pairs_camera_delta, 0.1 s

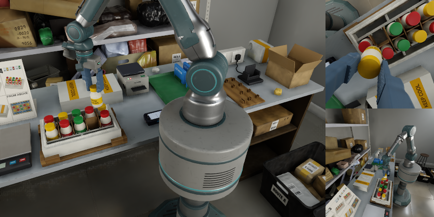R -309 -91 1062, -2 80 59, -93 -23 29, 37. Base. Camera 790, 1 -81 -58

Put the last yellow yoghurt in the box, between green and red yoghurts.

position x=-19 y=+27 z=-21 rotation rx=-0.3 ry=-0.5 rz=+0.0 grip=-8 | base forward=+0 left=+0 turn_left=+0.0
